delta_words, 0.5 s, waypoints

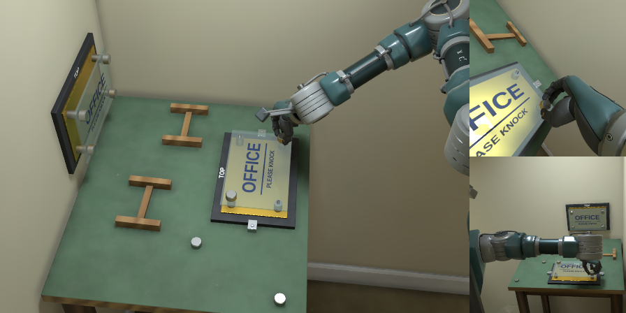R 130 1012 1012, 0 100 0, -25 0 97, 17, tips 14 32 123, 24 64 124, 5 63 124, -10 40 60, -21 40 54. Base. Camera 1919, 1 73 68, 100 -1 0

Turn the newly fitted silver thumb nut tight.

R away 1 cw 9 close 15t505532486i498487496m500485493r500501497l500501497 B500500500
